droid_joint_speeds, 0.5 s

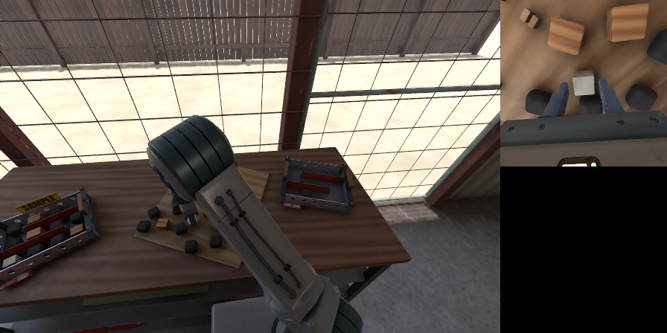R joints -49 37 -17 105 16 40 91, 464 300 908, 0 0 -100, -92 -39 0, 45. Torso joints 547. Base. Camera 6 139 1564, 73 -10 -68, -13 -99 0

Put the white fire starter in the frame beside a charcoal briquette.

[0.01, 0.03, 0.01, 0.00, 0.01, -0.03, -0.01, 0.75, 0.000, 0.000, 0.000, 0.000]
